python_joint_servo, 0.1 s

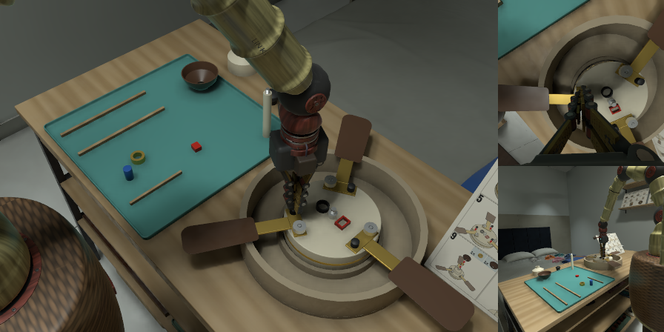R joints 13 17 38 91 0 33 99, 559 -117 108, 0 0 -100, 93 -37 0, 0. Torso joints 254. Base. Camera 135 -542 868, 40 54 -74, 79 -61 -1
arm.servo_j([0.220, 0.303, 0.663, 1.597, 0.004, 0.572, 1.724])
arm.gripper.move(0.000)
torso.move(0.254)
base.move(0.000, 0.000, 0.000)

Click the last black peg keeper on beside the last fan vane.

arm.servo_j([0.221, 0.310, 0.660, 1.589, 0.004, 0.575, 1.722])
